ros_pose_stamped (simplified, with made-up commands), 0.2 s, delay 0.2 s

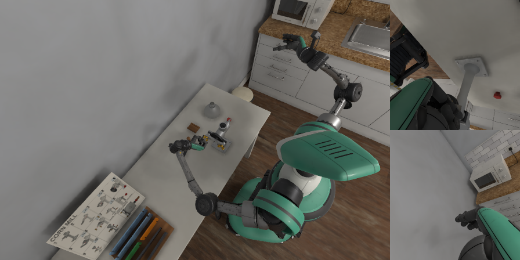R 405 -443 625, 96 6 -27, 6 -100 -2, 96, tips 15 -12 123, 21 106 124, 4 106 125, -13 107 122, -28 104 102. L 549 30 210, 10 -98 -15, 65 -5 76, 0, tips 21 -44 80, 17 -48 125, 6 -44 75, -10 -40 66, -22 -39 59. Base. Camera 157 447 1257, 38 -35 -86, -78 -62 -9
right_pose: {position: {x: 0.4053, y: -0.4428, z: 0.6245}, orientation: {x: -0.797, y: -0.016, z: -0.604, w: 0.028}}
right_gripper: {position: 0.0960}
right_thumb: {thumb_x: 0.0149, thumb_y: -0.0120, thumb_z: 0.1231}
right_index: {index_x: 0.0211, index_y: 0.1057, index_z: 0.1242}
right_middle: {middle_x: 0.0039, middle_y: 0.1063, middle_z: 0.1253}
right_ring: {ring_x: -0.0125, ring_y: 0.1067, ring_z: 0.1216}
right_little: {little_x: -0.0282, little_y: 0.1044, little_z: 0.1022}
left_pose: {position: {x: 0.5485, y: 0.0295, z: 0.2105}, orientation: {x: 0.699, y: 0.291, z: -0.192, w: 0.625}}
left_gripper: {position: 0.0000}
left_thumb: {thumb_x: 0.0209, thumb_y: -0.0442, thumb_z: 0.0801}
left_index: {index_x: 0.0171, index_y: -0.0482, index_z: 0.1246}
left_middle: {middle_x: 0.0061, middle_y: -0.0437, middle_z: 0.0745}
left_ring: {ring_x: -0.0104, ring_y: -0.0401, ring_z: 0.0663}
left_little: {little_x: -0.0222, little_y: -0.0389, little_z: 0.0593}
base: {forward: 0.0000, left: 0.0000, turn_left: 0.000}

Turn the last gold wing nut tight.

right_pose: {position: {x: 0.4045, y: -0.4427, z: 0.6247}, orientation: {x: -0.796, y: -0.017, z: -0.604, w: 0.028}}
left_pose: {position: {x: 0.5269, y: 0.0277, z: 0.2199}, orientation: {x: 0.699, y: 0.290, z: -0.192, w: 0.625}}
left_thumb: {thumb_x: 0.0213, thumb_y: -0.0439, thumb_z: 0.0800}
left_index: {index_x: 0.0177, index_y: -0.0446, index_z: 0.1234}
left_middle: {middle_x: 0.0061, middle_y: -0.0435, middle_z: 0.0752}
left_ring: {ring_x: -0.0104, ring_y: -0.0397, ring_z: 0.0665}
left_little: {little_x: -0.0222, little_y: -0.0385, little_z: 0.0597}
base: {forward: 0.0000, left: -0.0002, turn_left: 0.000}
